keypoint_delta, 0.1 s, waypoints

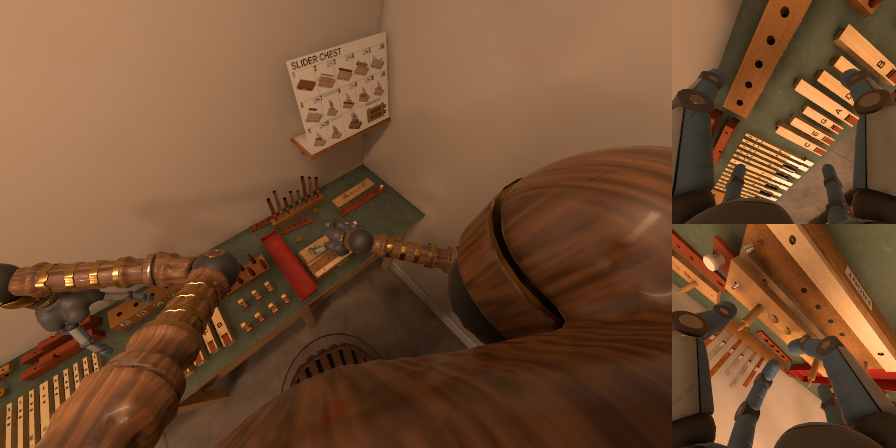R -25 841 488, -37 79 50, -80 1 -60, 174, tips 0 -97 179, 22 0 179, 0 97 179, -22 0 179. L -703 736 152, 0 100 0, 91 0 42, 195, tips 0 110 179, 110 0 179, 0 -110 179, -110 0 179. Base. Head -25 56. Camera 1716, 0 83 55, 100 0 0

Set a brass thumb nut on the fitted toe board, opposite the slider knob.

R510469487504499502497500496t500500500i500500500m500501500r500500500 L500500499500500501500500501 B500499500 E501500
